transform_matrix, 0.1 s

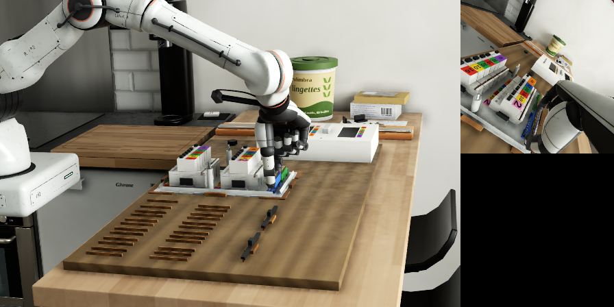R 716 70 59, 0 4 -100, 2 100 4, 39, tips 21 25 176, 21 106 178, 9 64 89, -14 60 80, -31 60 72. Base. Camera 1034 -1577 544, -24 94 -25, 97 24 -4
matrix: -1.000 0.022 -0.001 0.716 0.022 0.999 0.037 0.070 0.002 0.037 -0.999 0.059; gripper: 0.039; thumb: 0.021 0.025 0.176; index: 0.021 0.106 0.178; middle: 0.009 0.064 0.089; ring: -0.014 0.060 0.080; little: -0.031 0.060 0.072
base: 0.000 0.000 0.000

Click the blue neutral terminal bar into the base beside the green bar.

matrix: -0.999 0.025 0.024 0.715 0.026 0.999 0.048 0.071 -0.023 0.048 -0.999 0.059; gripper: 0.024; thumb: 0.022 0.046 0.173; index: 0.024 0.086 0.175; ring: -0.014 0.060 0.079; little: -0.030 0.060 0.072
